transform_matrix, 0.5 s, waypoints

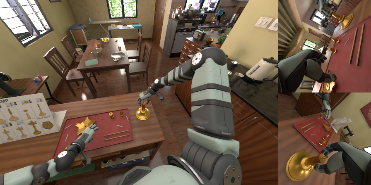R 483 -263 998, 1 0 -100, 34 94 0, 39, tips 13 14 105, 20 65 106, 5 65 106, -8 34 56. L 447 111 951, 41 -10 -91, -64 69 -36, 52, tips 13 -7 105, 18 -72 105, 3 -72 105, -10 -72 102. Base. Head -27 46. Camera 126 -38 1547, 62 -32 -72, -46 -89 0
right matrix: -0.940 0.340 0.014 0.483 0.340 0.940 -0.004 -0.263 -0.015 0.001 -1.000 0.998; gripper: 0.039; thumb: 0.013 0.014 0.105; index: 0.020 0.065 0.106; middle: 0.005 0.065 0.106; ring: -0.008 0.034 0.056
left matrix: -0.658 -0.635 0.405 0.447 -0.721 0.686 -0.097 0.111 -0.216 -0.356 -0.909 0.951; gripper: 0.052; thumb: 0.013 -0.007 0.105; index: 0.018 -0.072 0.105; middle: 0.003 -0.072 0.105; ring: -0.010 -0.072 0.102
base: 0.000 0.000 0.000
head: -0.479 0.799

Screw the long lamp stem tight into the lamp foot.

right matrix: -0.756 -0.655 0.017 0.483 -0.655 0.756 0.001 -0.263 -0.014 -0.011 -1.000 0.998; thumb: 0.013 0.013 0.105; middle: 0.006 0.065 0.106
left matrix: -0.658 -0.635 0.405 0.447 -0.721 0.685 -0.098 0.111 -0.215 -0.356 -0.909 0.951; ring: -0.010 -0.073 0.102
